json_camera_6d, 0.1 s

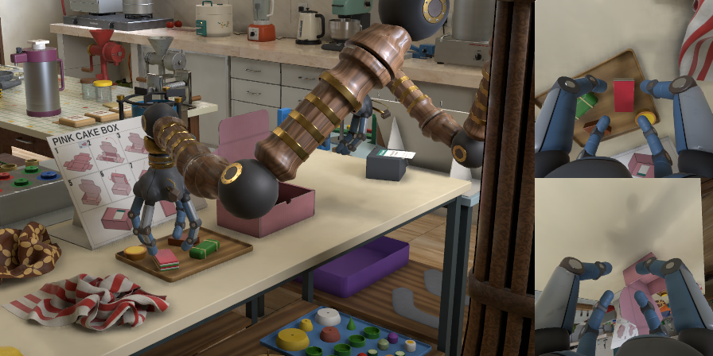R 191 -98 2269, -40 91 3, -52 -20 -83, 65, tips 0 -42 179, 42 0 179, 0 43 179, -42 0 179. L -238 144 1813, 0 96 29, -40 27 -88, 86, tips 0 53 179, 53 0 179, 0 -53 178, -53 0 179. Base. Camera 734, 0 -96 -29
{"right": {"position": [0.191, -0.098, 2.269], "rotation": [0.751, 0.351, -0.560, -0.523, -0.202, -0.828], "gripper": 0.065, "thumb": [0.000, -0.042, 0.179], "index": [0.042, 0.000, 0.179], "middle": [0.000, 0.043, 0.179], "ring": [-0.042, 0.000, 0.179]}, "left": {"position": [-0.238, 0.144, 1.813], "rotation": [0.916, 0.118, -0.382, -0.400, 0.267, -0.877], "gripper": 0.086, "thumb": [0.000, 0.053, 0.179], "index": [0.053, 0.000, 0.179], "middle": [0.000, -0.053, 0.178], "ring": [-0.053, 0.000, 0.179]}, "base": [0.000, 0.000, 0.000]}

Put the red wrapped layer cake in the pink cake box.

{"right": {"position": [0.191, -0.098, 2.269], "rotation": [0.751, 0.351, -0.560, -0.523, -0.203, -0.828], "gripper": 0.066, "thumb": [0.000, -0.043, 0.179], "index": [0.042, 0.000, 0.179], "middle": [0.000, 0.043, 0.178], "ring": [-0.042, 0.000, 0.179]}, "left": {"position": [-0.237, 0.170, 1.820], "rotation": [0.917, 0.122, -0.380, -0.399, 0.268, -0.877], "gripper": 0.083, "thumb": [0.000, 0.050, 0.178], "index": [0.050, 0.000, 0.178], "middle": [0.000, -0.051, 0.178], "ring": [-0.050, 0.000, 0.178]}, "base": [0.000, 0.000, 0.001]}
